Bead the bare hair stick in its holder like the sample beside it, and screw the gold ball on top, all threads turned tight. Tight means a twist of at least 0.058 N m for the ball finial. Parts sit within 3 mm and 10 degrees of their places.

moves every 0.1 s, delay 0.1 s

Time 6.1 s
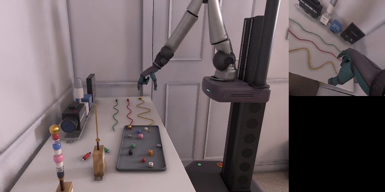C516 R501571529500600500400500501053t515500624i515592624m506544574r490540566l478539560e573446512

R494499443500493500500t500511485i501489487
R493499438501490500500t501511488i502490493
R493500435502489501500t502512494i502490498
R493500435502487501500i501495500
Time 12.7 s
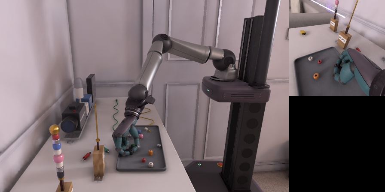C516 R486600401527591468423500436005t517531607i518558609m506543574r490541566l479539560e520507507

Rt501506497i501497497m501500497r500500497l500500497
Rt501505498
Rt500505499i501495498m500500497r500500497l501500497
Ri501494498m500500497r500500497
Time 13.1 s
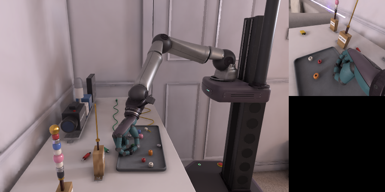C516 R486600401527591468423500436002t518533606i519559607m507543571r490540563l479539557e520507507

Rt500505498m500500497l501501498
Rt501506497i501493497m500500497r500500497l500500498
Rm500500497l500500498
Rm500500497r500501497l500500498
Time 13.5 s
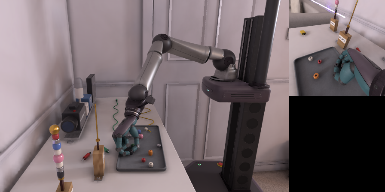C516 R486600401527591468423500436002t518534606i519558608m506543567r490540560l479540554e520507507

R501496501
R501490502m500501498r500501498l500501498
R499480507
R497469516500501500500m500501498r499501498l500501499
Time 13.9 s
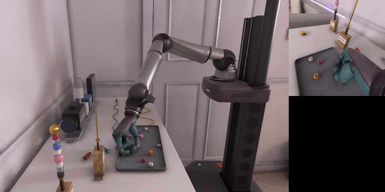C516 R486598401527591468423500436002t518534606i519558608m506544564r490541557l479540552e520506507

R493462529500502500500e505479533
R490460542500504500500e507477543
R488462551500505500500
R487465556500506500500
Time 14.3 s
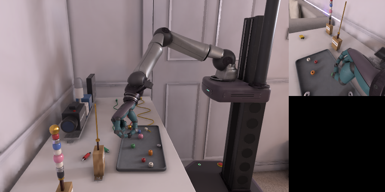C516 R483586411526591467421500439003t518534606i519558608m506545563r490542556l478541551e522499516

R487467558500506500500
R487469558500507500500
R486471559500507500500
R486472559500508500500e521490548
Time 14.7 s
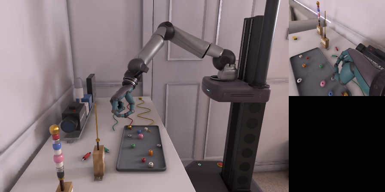C516 R479575431523591465416500445003t518534606i519558608m506545563r490542556l478541551e527491533

R486473560500508499500e522493548
R486473560500509499500e524494545
R486474561500509499500e526493541
R486475561500509500500e527494539
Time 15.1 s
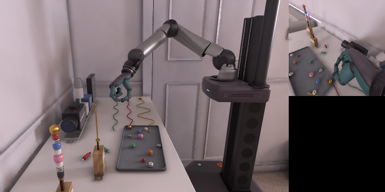C516 R473566452519591463411500454003t518534606i519558608m506545563r490542556l478541551e535487549

R485475561500509500500
R486475560500508500500
R486476560500508500500
R486476560500508500500
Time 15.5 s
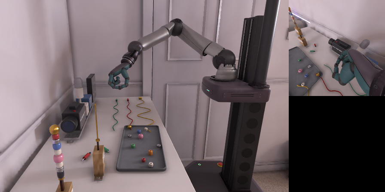C516 R468557473515591461407500464003t518534606i519558608m506545563r490542556l478541551e545484562

R485476560500508500500e524503527
R485476561500508500500e523505526
R485476561500508500500e521507524
R486476561500507500500
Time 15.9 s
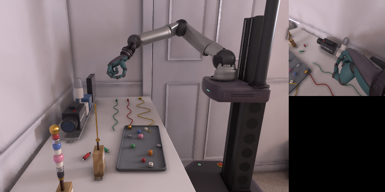C516 R463549494511591459404500473003t518534606i519558608m506545563r490542556l478541551e554485572

R486477560500506500500
R486477560500506500500
R486478557
R488480551500503500500
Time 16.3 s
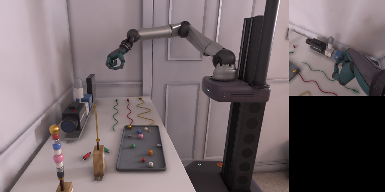C516 R458541515508591458402500481003t518534606i519558608m506545563r490542556l478541551e561487578

R490485540e502510507
R494489528e502509506
R497493516
R499496507
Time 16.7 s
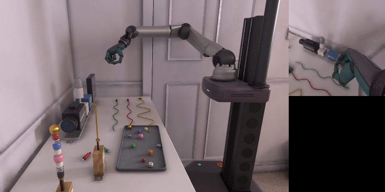C516 R454536528507590458402500483003t518534606i519558608m506545563r490542556l478541551e563489581

hold
hold
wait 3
R501499498
hold
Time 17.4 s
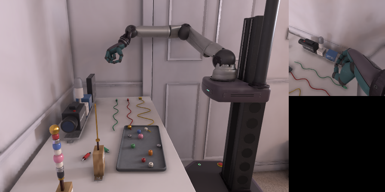C516 R454536530507591458402500482003t518534606i519558608m506545563r490542556l478541551e563490582

hold
hold
hold
B500502500
B499509500
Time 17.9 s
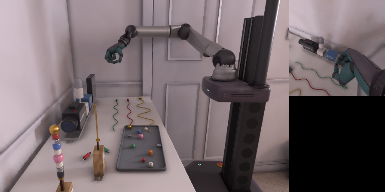C516 R454536529507591458402500482003t518534606i519558608m506545563r490542556l478541551e563490581

B499519500
B498531500
B498541500
B497549500
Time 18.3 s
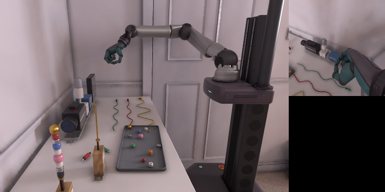C516 R455536520507590458402500482003t518534606i519558608m506545563r490542556l478541551e563490575

B497556500
B497562500
B496566500
B496569500
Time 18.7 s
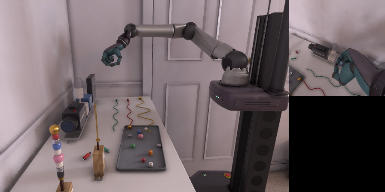C516 R456536496507591458402500482003t518534606i519558608m506545563r490542556l478541551e564490552

B496570500
B496571500
B496569501
B497565501
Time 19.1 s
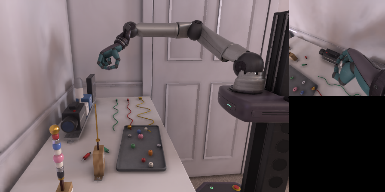C516 R457536467507591458402500482003t518534606i519558608m506545563r490542556l478541551e566490523

B497560500
B497554500
B497546500
B498537500
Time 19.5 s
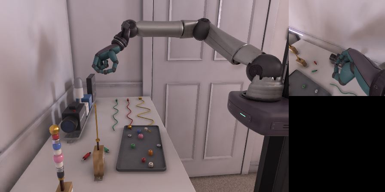C516 R459536439507591458402500482003t518534606i519558608m506545563r490542556l478541551e567490492

B498528500
B499518500
R501500501
hold
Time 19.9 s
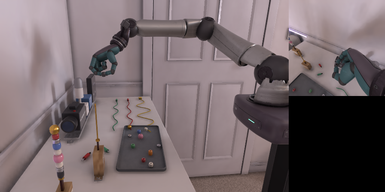C516 R459536431507591458402500482003t518534606i519558608m506545563r490542556l478541551e568490484

B500500500
B500502500
B500504500
B500505500
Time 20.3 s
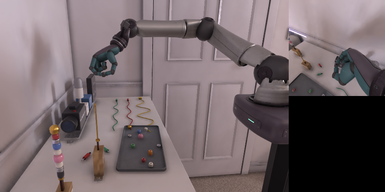C516 R459536431507591458402500482003t518534606i519558608m506545563r490542556l478541551e568490483

B500506500
Rt500505498i501492496r500501500l500501500 B499507500
B499507500
B499508500
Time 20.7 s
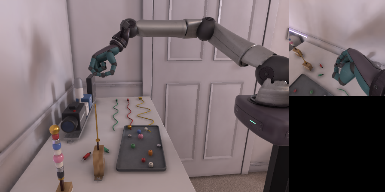C516 R459536429507591458402500482003t518533606i518558608m506545563r490542556l478541551e568490481

B500508500
B500509500
B500509500
B499510500
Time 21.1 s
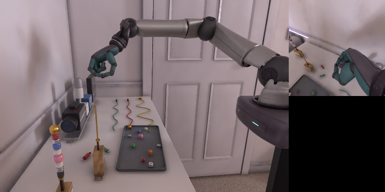C516 R459536425507591458402500482003t518533607i518558608m506545563r490543556l478542551e568490478

B499510500
B499511500
B500511500
B500511500
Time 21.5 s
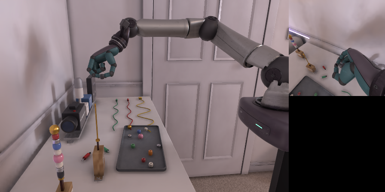C516 R460536421507591458402500482003t518533607i518558608m506545563r490543556l478542551e568490474

B499511500
B499511500
B499511500
B500511500
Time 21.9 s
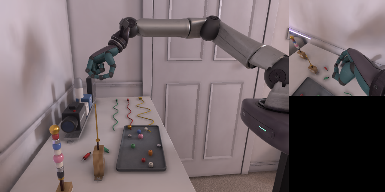C516 R460536416507591458402500482003t518533607i518558608m506545563r490543556l478542551e568490469

B500511500
B499511500
B499510500
B499509500
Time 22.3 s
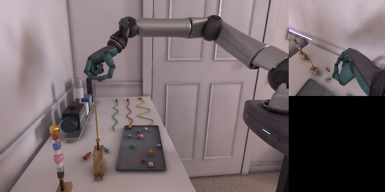C516 R460536411507591458402500482003t518533607i518558608m506545563r490543556l478542551e568490465

B500509500
B500508500
B500507500
B499507500
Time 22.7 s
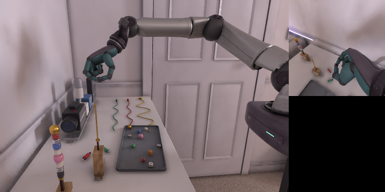C516 R460536408507591458402500482003t518533607i518558608m506545563r490543556l478542551e569490461

B499506500
B500505500
B500504500
B500503500
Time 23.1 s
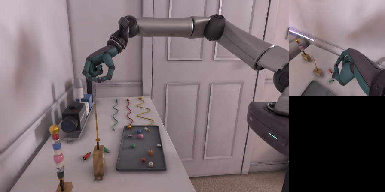C516 R460536406507591458402500482003t518533607i518558608m506545563r490543556l478542551e569490458

B500502500
hold
hold
hold
hold
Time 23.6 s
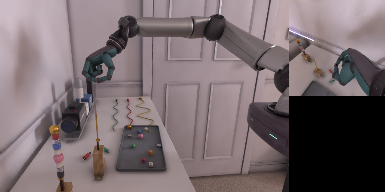C516 R460536405507591458402500482003t518533607i518558608m506545563r490543556l478542551e569490457

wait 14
R501501495
R502503489
R503506479500498500500
R504509470500497500500
R504511464500495500500
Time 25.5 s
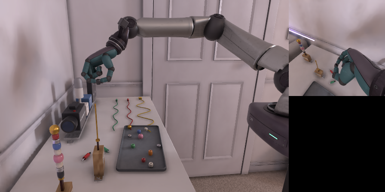C516 R460537402508591458402500482003t518533607i518558608m506545563r490543556l478542551e568489457

R504511463500495500500
R504510467501496500500
R503508473e490501493
R503505480500499500500e493502496
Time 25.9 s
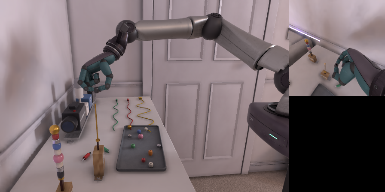C516 R461541390510591459403500476003t518533607i518558608m506545563r490543556l478542551e564489454

R502503487e495503498
Re498500498
hold
hold
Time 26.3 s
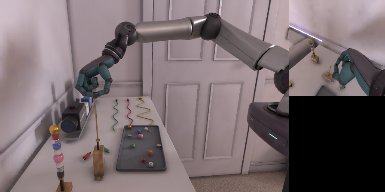C516 R462543384511591459403500476003t518533607i518558608m506545563r490543556l478542551e562489453

hold
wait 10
R502500498
R503500494
R504500489
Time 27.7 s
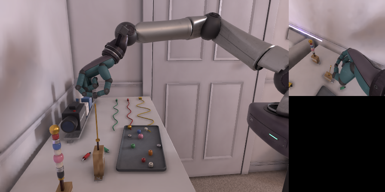C516 R462543384511591459403500476003t518533607i518558608m506545563r490543556l478542551e563489452

R504500487
R504502489
R503505493
R502506497
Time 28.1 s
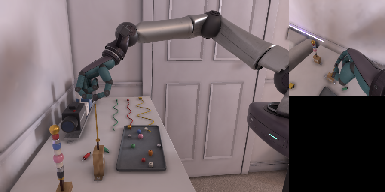C516 R463543380511591459403500476003t518533607i518558608m506545563r490543556l478542551e562487451

R501506499
R501506500
R501505499
hold
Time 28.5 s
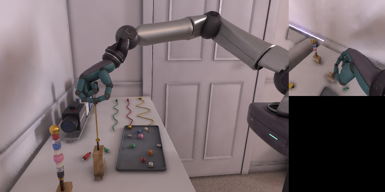C516 R463546380511591459403500476003t518533607i518558608m506545563r490543556l478542551e562488451

hold
hold
R501504500
R501510500
R501519500
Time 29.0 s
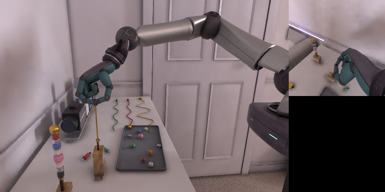C516 R463547380511591459403500476003t518533607i518558608m506545563r490543556l478542551e561489451

R501527500500500501500
R501532500e494516505
R501535500
R501535500
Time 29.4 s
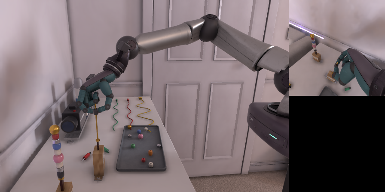C516 R463555380510591459403500476003t518533607i518558608m506545563r490543556l478542551e560491452

R501535500
R501531501
R501526501
R501519500
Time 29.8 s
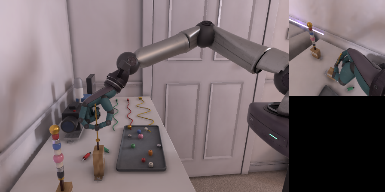C516 R463567380510591459403500476003t518533607i518558608m506545563r490543556l478542551e558497453

R501513500t500504498i501494497
Rt500501499i500498499
R501502500t500499500i500501500
Rt500496501i500503500
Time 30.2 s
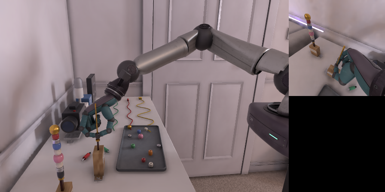C516 R463573380510591459403500476003t517533607i518558608m506545563r490543556l478542551e556499453

Rt500494501i499505500
Rt500492500i499511499m500499505r500499502l501498502
Rt500495500i499508499m500498507r500498506l500499502
Rt500498499m500498508r500499504l501498505
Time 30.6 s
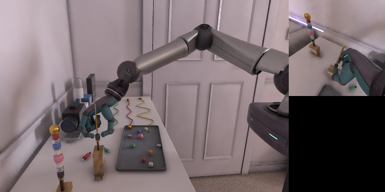C516 R463573380510591459403500476012t517527607i518564608m506544564r490543557l478541551e556499453

Rm500500506r500499503l500499503
Rm500501504r500500502l501498504
Rm500501503l501499503
Rr500500502
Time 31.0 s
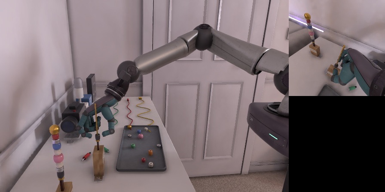C516 R463573380510591459403500476016t518525606i517569607m506543573r490541562l478539557e556499453

Rr500500502
Rr500500502l500500501
Rr500500502l500500501
Rt500501500r500499502
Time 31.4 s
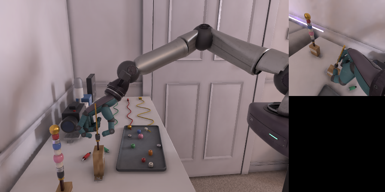C516 R463573380510591459403500476016t518525606i517569607m506543574r490541564l479539558e556499453

R499499505t500503499i501498499r500499501l500501500
R498498512t500502500i500498500l500501501
R498498524501504500500i500498500l500501500
R499498533502508500500t500504499i500497499m500500497r500501498l500500498e513494508
